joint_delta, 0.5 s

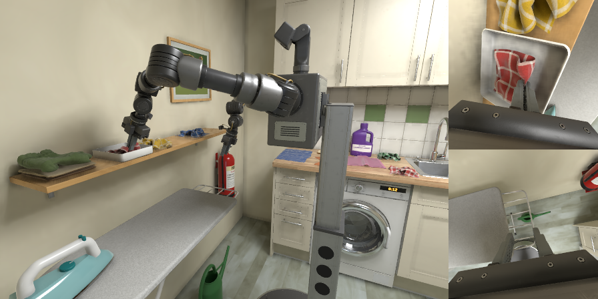R joints 98 24 -116 121 -65 -25 2, 499 -164 1101, 35 4 -94, 3 -100 -3, 40. L joints 112 42 -119 87 -58 -3 -134, 678 371 1232, 45 1 -89, -89 -1 -45, 3. Torso joints 948. Base. Camera -136 1072 1451, 44 -87 -23, -89 -45 -1

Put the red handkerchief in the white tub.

R500501500498501501498500 L486476495452492537484503 B500500500
